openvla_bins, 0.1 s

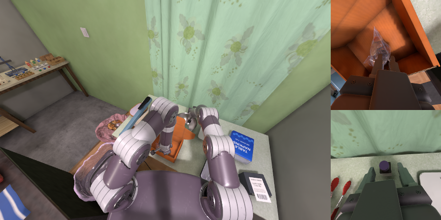R 266 6 1032, 25 -8 97, 94 24 -22, 65. L 0 289 813, 0 47 88, 30 84 -45, 22. Base. Head 5 48. Camera 1581, 0 -67 -74

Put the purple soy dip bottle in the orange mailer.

129 128 133 126 127 128 177 128 127 127 128 128 128 59 128 128 128 128 128
